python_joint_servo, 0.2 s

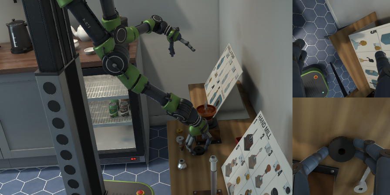R joints -10 19 32 44 -18 121, 538 -114 16, 0 0 -100, -86 -51 1, 45, tips 0 -32 145, 12 30 146, -12 31 146. L joints 64 -1 91 59 -73 79, 394 571 227, 38 18 -91, 88 -37 30, 126, tips 0 75 145, 12 -74 147, -12 -74 147. Torso joints 843. Base. Camera 669 -1432 974, -23 86 -45, 97 20 -10
right.servo_j([-0.177, 0.333, 0.564, 0.775, -0.321, 2.114])
right.gripper.move(0.045)
right.move_thumb(0.000, -0.032, 0.145)
right.move_index(0.012, 0.030, 0.146)
right.move_middle(-0.012, 0.031, 0.146)
left.servo_j([1.114, -0.021, 1.585, 1.021, -1.269, 1.383])
left.gripper.move(0.126)
left.move_thumb(0.000, 0.075, 0.145)
left.move_index(0.012, -0.074, 0.147)
left.move_middle(-0.012, -0.074, 0.147)
torso.move(0.843)
base.move(0.000, 0.000, 0.000)

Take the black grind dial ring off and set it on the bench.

right.servo_j([-0.179, 0.239, 0.795, 0.590, -0.435, 2.275])
right.gripper.move(0.057)
right.move_thumb(0.000, -0.039, 0.145)
right.move_index(0.012, 0.040, 0.146)
right.move_middle(-0.012, 0.040, 0.146)
left.servo_j([1.117, -0.022, 1.587, 1.023, -1.272, 1.382])
